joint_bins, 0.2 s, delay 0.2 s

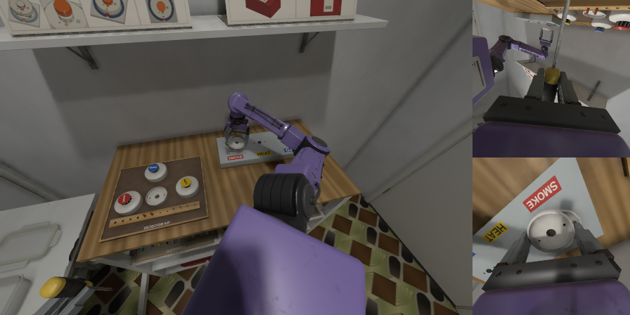R joints 146 115 45 100 -64 -126 112, 353 -590 100, 1 0 -100, 97 25 1, 86. L joints 79 74 76 122 14 -47 -103, 396 81 193, 0 -100 -6, 100 0 0, 29. Torso joints 803. Base. Head -62 49. Camera 86 -69 646, 30 -58 -76, -89 -46 0

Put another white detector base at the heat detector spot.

130 138 140 115 120 121 107 207 128 128 128 128 128 128 127 0 129 128 128 128 128 128
